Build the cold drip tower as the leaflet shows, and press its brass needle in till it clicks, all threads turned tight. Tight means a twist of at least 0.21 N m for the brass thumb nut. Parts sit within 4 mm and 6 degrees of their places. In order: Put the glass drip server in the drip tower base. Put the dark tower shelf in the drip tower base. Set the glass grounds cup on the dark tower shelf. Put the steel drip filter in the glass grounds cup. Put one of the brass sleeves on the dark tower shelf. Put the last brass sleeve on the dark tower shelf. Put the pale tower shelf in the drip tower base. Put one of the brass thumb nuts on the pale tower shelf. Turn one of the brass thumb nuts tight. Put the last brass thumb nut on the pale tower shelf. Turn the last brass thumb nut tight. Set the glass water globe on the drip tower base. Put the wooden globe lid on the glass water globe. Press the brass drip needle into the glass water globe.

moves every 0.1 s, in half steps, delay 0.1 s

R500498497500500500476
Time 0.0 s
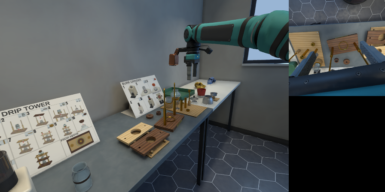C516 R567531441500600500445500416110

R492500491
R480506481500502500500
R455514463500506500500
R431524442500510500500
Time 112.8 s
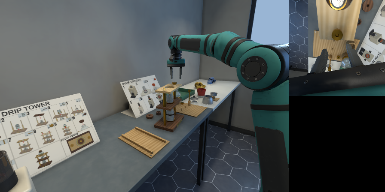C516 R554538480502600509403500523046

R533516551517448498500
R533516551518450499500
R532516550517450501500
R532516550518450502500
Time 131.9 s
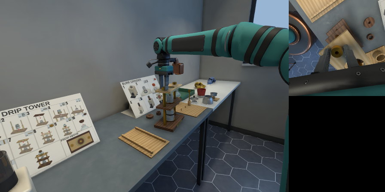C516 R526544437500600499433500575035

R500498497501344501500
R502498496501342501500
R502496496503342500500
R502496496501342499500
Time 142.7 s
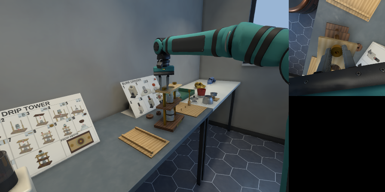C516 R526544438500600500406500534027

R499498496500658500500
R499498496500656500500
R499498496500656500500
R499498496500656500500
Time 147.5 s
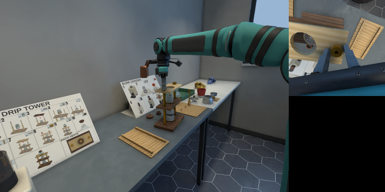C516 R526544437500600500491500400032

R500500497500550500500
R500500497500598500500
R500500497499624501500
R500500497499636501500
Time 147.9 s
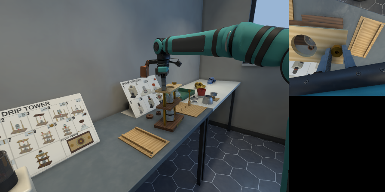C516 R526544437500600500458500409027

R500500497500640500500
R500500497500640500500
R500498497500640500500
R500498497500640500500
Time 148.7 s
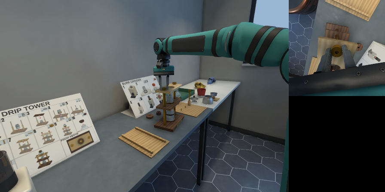C516 R526544437500600500406500533027

R499498496500638500500
R499498496500634500500
R499498496500626500500
R500498497500612500500
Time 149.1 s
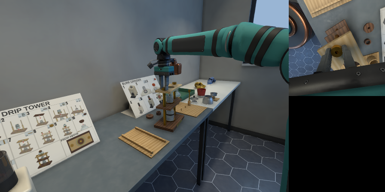C516 R526544437500600500450500587027

R500498497500598500500
R500498497500580500500
R500498497500566500500
R500498497500550500500
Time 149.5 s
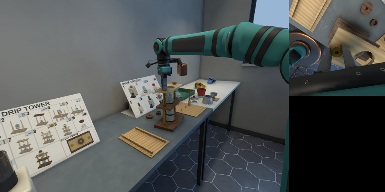C516 R526544437500600500495500600027

R500498497500540500500
R500498497500528500500
hold
hold
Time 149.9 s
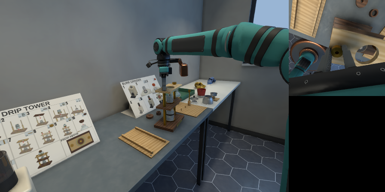C516 R526544437500600500512500599026

hold
hold
R502498496500504500500
R502498496500512500500
R502498496500520500500
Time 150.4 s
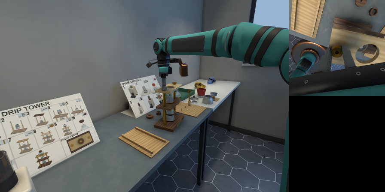C516 R526544437500600500514500599026

R502498496500520500500
hold
hold
hold
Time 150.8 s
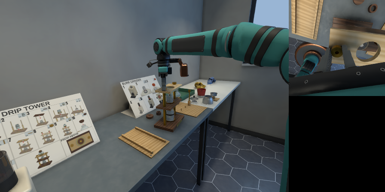C516 R526544437500600500522500598026

hold
R500498497500502500520
hold
hold
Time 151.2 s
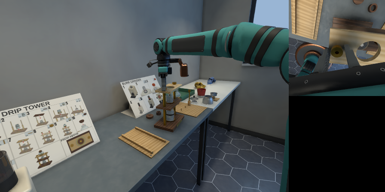C516 R526545437500600500522500597046

hold
R500494497
R502476496
R501456499
R505444506
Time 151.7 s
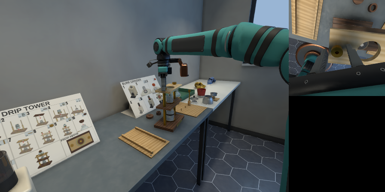C516 R526543437500600500523500597046

R509448522
R522464551
R533480584
R543490610
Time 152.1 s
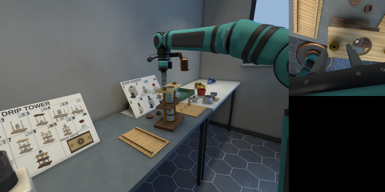C516 R528536442500600500523500597046

R549496625500498500500
R552498631
R555498634501498501530
R555498634503498500500
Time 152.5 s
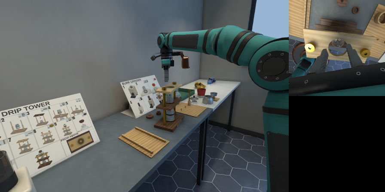C516 R535536461500600499522501598046

R555498634
R553500636501498499500
R553506636
R552522631500498500500
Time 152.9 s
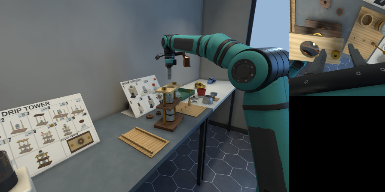C516 R543536482500600500521500598075

R551540627
R550556620
R548566618501498499500
R547570617
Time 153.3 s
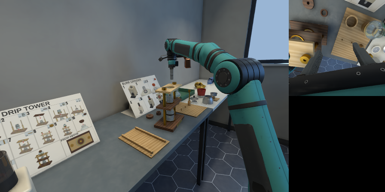C516 R551542502500600499520501598076

R547570617501498499500
R547570617
R547570617
R544568611501498501500
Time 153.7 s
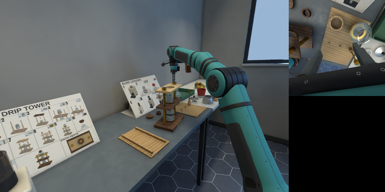C516 R557551518500600499519500598076

R541562601
R533550581
R524536559501498499500
R515520535
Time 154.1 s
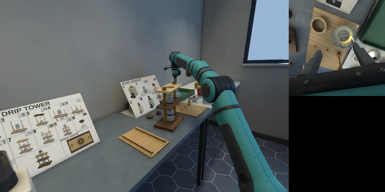C516 R564563535499600499518501598076

hold
hold
R501498499
hold
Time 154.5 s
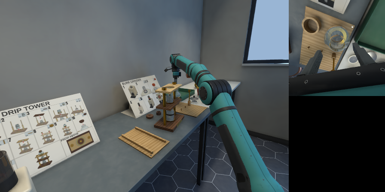C516 R565564539500600500517500598076

hold
R501518499
R501536499
R501550499
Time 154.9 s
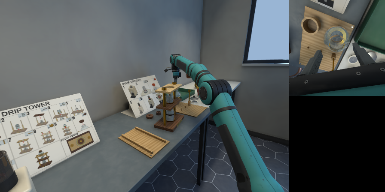C516 R565567539500600500517500598076

R500550497
R500544497
R500536497
R500524497
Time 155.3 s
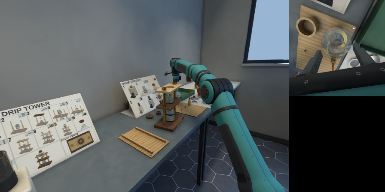C516 R565575539500600500517500598076

hold
hold
R502498496500500500463
hold
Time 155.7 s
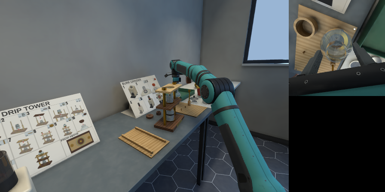C516 R565577539500600500517500598076

hold
hold
hold
hold
R500474497
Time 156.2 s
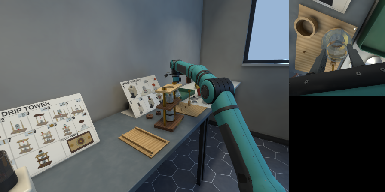C516 R565576539500600500517500598049

R500446497
R500406492
R502378482
R506368456
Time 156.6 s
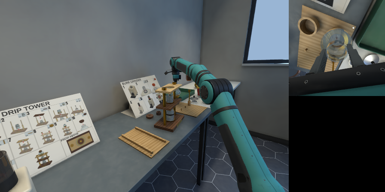C516 R565566538500600500517500598049

R510372428
R512380403
R512386389
R508392384500498500500
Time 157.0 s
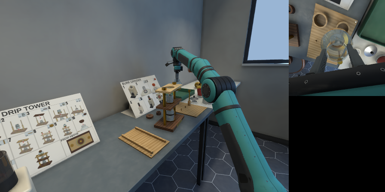C516 R567548527500600500517500598049

R504396383
R497396381
R490394382500498500500
R484392385
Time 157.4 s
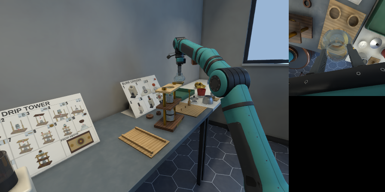C516 R567532509500600500517500599049

R480392386
R477394386
R472400383500498500500
R460420376
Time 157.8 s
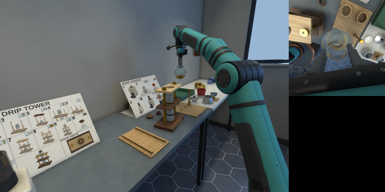C516 R563517492500600500516500599049

R447444370
R431468371500498500500
R418484372
R411492378499496501500
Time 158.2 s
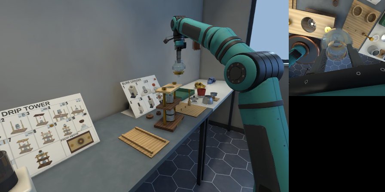C516 R553510473501600500515500599049

R409498385
R418510404
R431522425
R454530450
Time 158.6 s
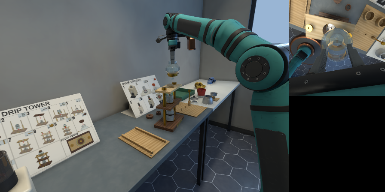C516 R540511458500600500514500599049

R473530470
R489520485
hold
hold
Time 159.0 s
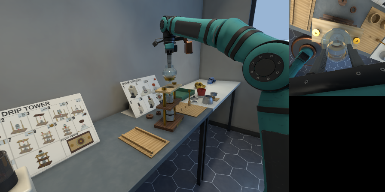C516 R537516455500600499514501599049

hold
hold
R500510497
R500522497
R500532497
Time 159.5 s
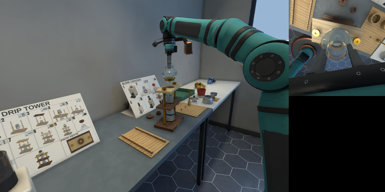C516 R537517455500600499514501599049

R502534496
R502534496
R502532496
R500532497
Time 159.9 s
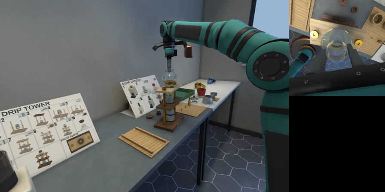C516 R537523455500600499514501599049

R500532497
R500532497
R500528497
R502520496
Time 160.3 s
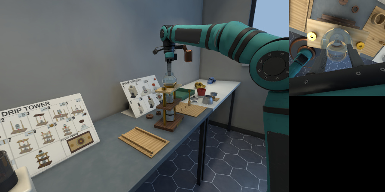C516 R537528455500600499514501599049

hold
hold
hold
R501500499500500500500
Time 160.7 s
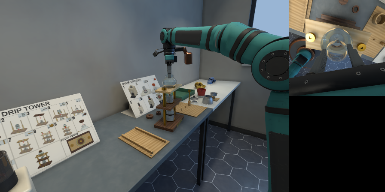C516 R537530455500600500513500599049

hold
hold
R500496497
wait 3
R502498496500500500519
hold
hold
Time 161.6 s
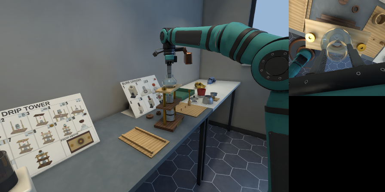C516 R537530455500600500513500599068

hold
R500496497
R500480497
R499458499
R487448501500492494500
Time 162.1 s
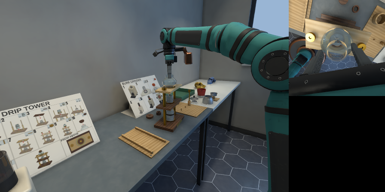C516 R537529455500600500513500599068

R471452504501484489500
R454470512500474479500
R443486517500466473500
R437498523500462470500
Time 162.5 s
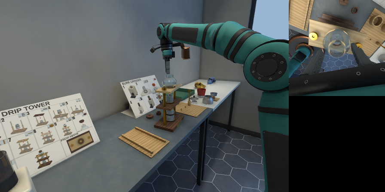C516 R533523456507600500505500600068

R432508527501460469500
R433524531504458469500
R435542535506458468500
R437560541507458469500
